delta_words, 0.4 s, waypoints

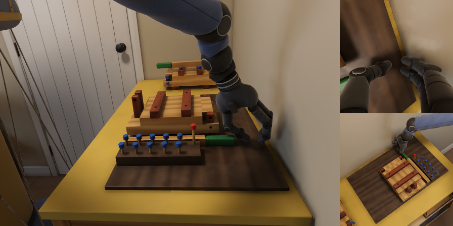R 220 345 585, 43 90 6, 82 -35 -46, 24, tips 0 -24 176, 15 22 178, -15 22 178. Base. Camera 394, -3 40 92, 100 8 0

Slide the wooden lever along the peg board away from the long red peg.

R left 47 down 1 away 4 ccw 1 open 1t500499500i500501500m500500500 B500500500
